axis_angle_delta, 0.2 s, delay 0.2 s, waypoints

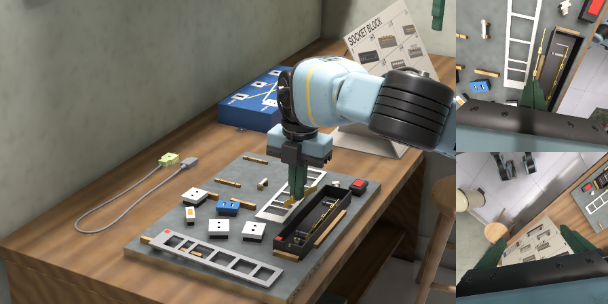R 428 61 324, 0 0 -100, 0 100 0, 110. L 369 504 74, 2 0 -100, -87 -49 -2, 0. Base. Camera -617 1253 733, 77 -47 -42, -52 -85 0

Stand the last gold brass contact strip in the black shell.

right position: 0.0 0.0 0.0; rotation: -0.78 -0.61 0.11 0.1
left position: -3.9 0.1 -1.2; rotation: 0.08 0.94 0.34 1.2
base: 0.0 0.0 -0.1
